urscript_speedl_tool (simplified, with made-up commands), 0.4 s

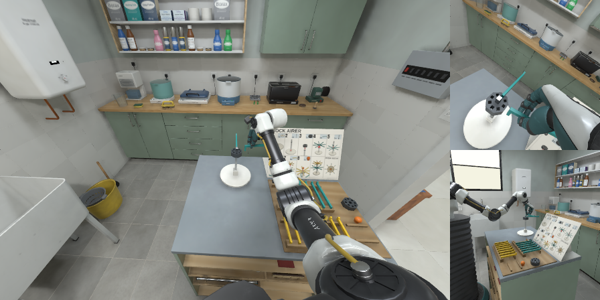R 135 448 638, -18 98 -4, -11 2 99, 4, tips 15 37 125, 23 56 125, 6 56 126, -10 42 57, -22 42 52. Base. Camera 692, 0 60 80, 100 0 0

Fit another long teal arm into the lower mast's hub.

speedl(in_tool([0.040, 0.025, 0.015, -0.10, 0.00, 0.36]), a=5)
rq_move(255)
set_thumb([0.000, 0.000, 0.000])
set_index([0.000, 0.000, 0.000])
set_middle([0.000, 0.000, 0.000])
set_ring([0.000, 0.000, 0.000])
set_little([0.000, 0.000, 0.000])
set_base([0.000, 0.000, 0.000])
